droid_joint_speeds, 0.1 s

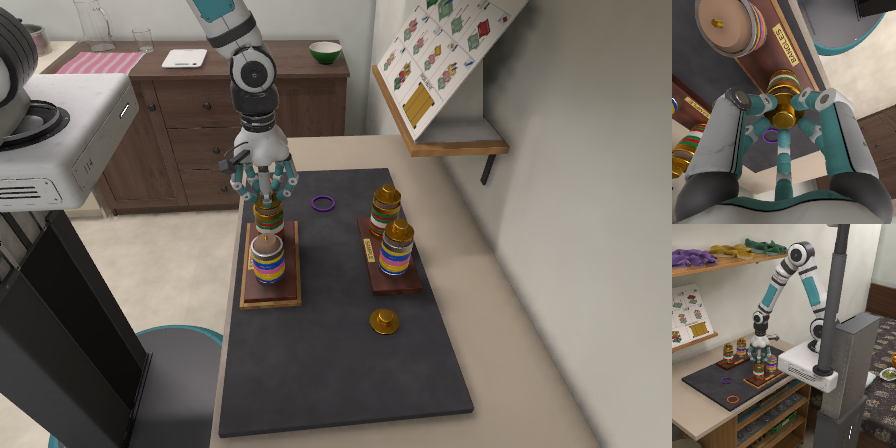R joints -9 21 136 0 23 -85, 414 56 984, 0 0 -100, -7 100 0, 38, tips 0 -27 147, 26 -8 146, 16 22 146, -16 22 146, -26 -8 146. Torso joints 807. Base. Camera 473 -573 1464, 10 73 -67, 99 -11 3

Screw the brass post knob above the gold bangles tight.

[0.00, 0.00, -0.01, 0.00, 0.03, -2.03, 0.76, 0.000, 0.000, 0.000, 0.000, 0.000, 0.000, 0.000, 0.000, 0.000, 0.000, 0.000, 0.000, 0.000, 0.000, 0.000, 0.000, 0.000, 0.000, 0.00]
